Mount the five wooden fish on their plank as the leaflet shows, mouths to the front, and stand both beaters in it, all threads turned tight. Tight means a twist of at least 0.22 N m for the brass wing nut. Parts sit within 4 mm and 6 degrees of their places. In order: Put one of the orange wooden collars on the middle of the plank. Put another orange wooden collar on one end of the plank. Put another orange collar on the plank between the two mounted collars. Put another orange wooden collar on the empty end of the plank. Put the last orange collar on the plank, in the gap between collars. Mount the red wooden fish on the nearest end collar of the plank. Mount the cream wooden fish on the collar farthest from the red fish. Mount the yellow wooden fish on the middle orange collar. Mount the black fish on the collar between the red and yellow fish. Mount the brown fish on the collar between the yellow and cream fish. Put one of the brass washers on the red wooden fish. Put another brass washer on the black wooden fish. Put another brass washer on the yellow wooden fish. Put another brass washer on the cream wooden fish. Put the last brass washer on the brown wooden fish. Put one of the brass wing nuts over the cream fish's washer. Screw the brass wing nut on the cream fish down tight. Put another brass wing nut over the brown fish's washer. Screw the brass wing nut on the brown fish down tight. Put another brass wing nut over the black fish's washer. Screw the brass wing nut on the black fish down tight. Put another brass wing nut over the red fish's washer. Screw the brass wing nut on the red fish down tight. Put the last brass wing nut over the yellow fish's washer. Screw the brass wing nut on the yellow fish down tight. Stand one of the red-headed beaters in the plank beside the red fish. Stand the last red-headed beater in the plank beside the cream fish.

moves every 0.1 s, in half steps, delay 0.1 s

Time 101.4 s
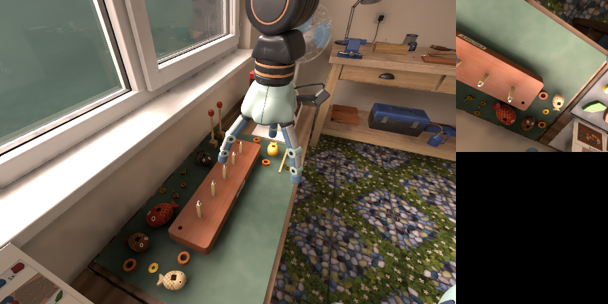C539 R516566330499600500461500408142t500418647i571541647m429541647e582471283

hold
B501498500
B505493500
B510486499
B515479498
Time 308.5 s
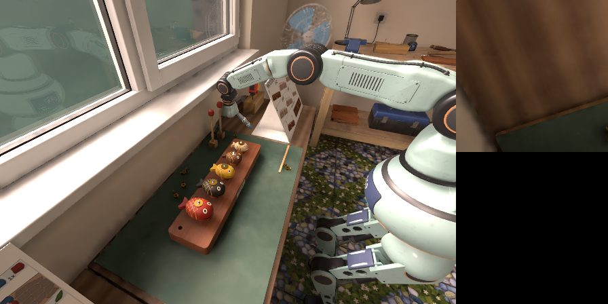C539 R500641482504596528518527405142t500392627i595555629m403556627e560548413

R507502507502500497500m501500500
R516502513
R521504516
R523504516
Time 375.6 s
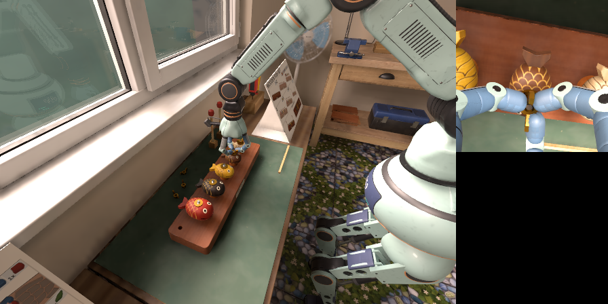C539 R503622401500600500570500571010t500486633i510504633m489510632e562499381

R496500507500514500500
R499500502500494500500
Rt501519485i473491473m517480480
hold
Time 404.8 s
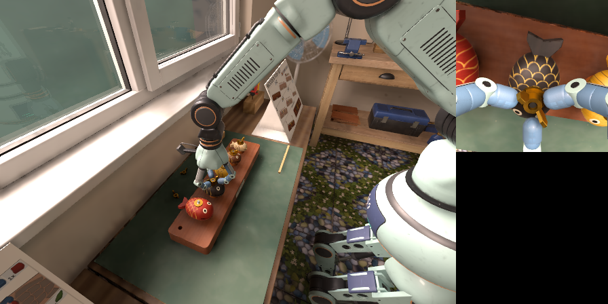C539 R487620361499600500566501575025t500479632i518510632m482510632e551499351

hold
hold
R498476499500494500500t500499500i501501500
R493454500500486500500
R479452503500474500500
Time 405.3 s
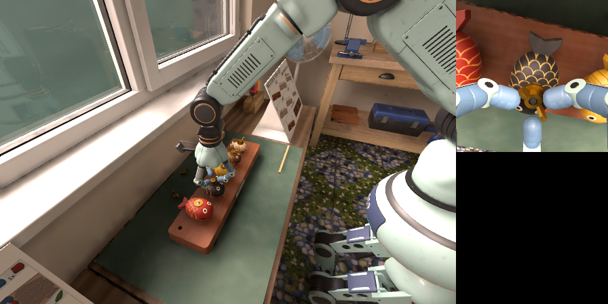C539 R486615361498600500562501578025t500479632i518510632m482510632e553497351

R459468507502464501500t500497500i502502500m497502500
R433498510502454501500
R415528513502446501500
R409550514503440502500
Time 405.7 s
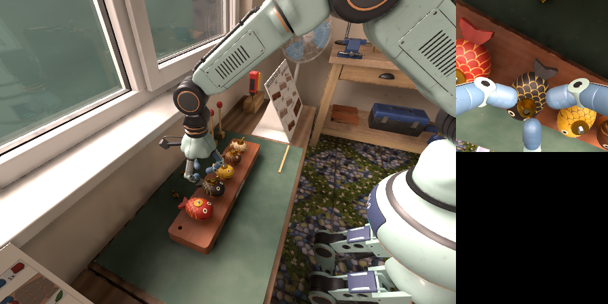C539 R473614363498600501532500595031t500476632i520512632m480512632e547505351

R412562513505436503500
R417572512505436503500
R427578511505440503500
R451570508502454504500
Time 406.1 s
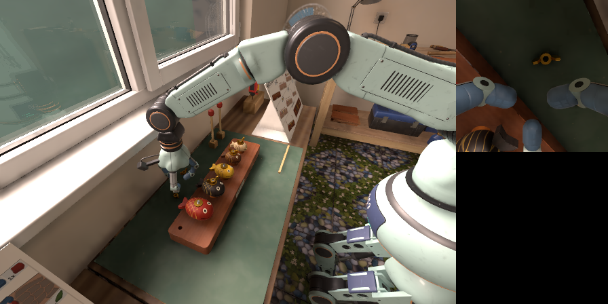C539 R455628366496600503486497599031t500476632i520512632m480512632e536531352

R473554504502468504500
R489530502502484504500
hold
hold
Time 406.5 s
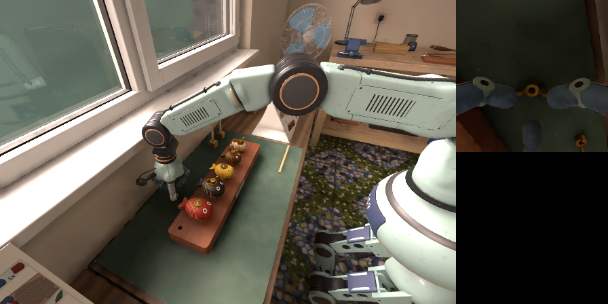C539 R451636366494600503471495596031t500476632i520512632m480512632e534540352

R499500502500500500500
hold
hold
R503518502502512501500
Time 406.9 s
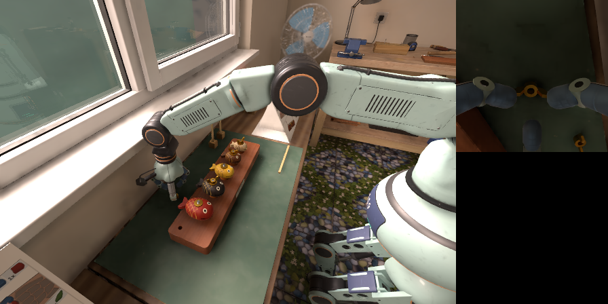C539 R451636367494600503471495596031t500476632i520512632m480512632e534540352

R507538504503524499500
R502546504503518499500
R499542504
R499524502
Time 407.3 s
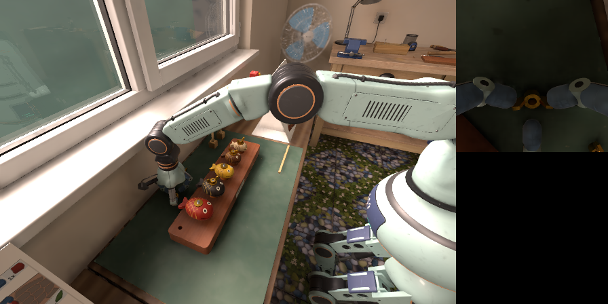C539 R452645368495600505482494598031t500476632i520512632m480512632e533546352

R500508500
hold
Rt500506500i496497500m504497500
hold
